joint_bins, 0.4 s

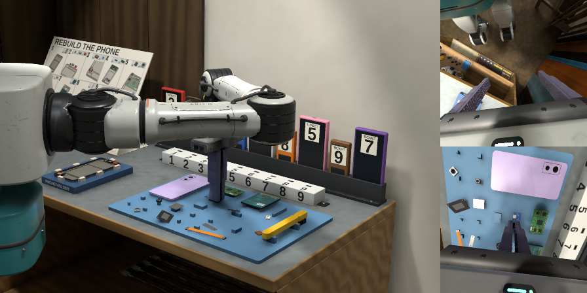R joints 95 88 -96 109 -90 89 -29, 369 -463 30, 0 0 -100, 77 -64 0, 6. L joints 116 45 -88 121 -64 97 -102, 337 159 181, 0 0 -100, 0 100 0, 128. Torso joints 266. Camera -1168 -424 639, 95 -3 -31, -3 -100 1

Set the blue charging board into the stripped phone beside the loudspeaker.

132 126 134 128 132 138 130 13 128 128 128 128 128 128 128 255 128
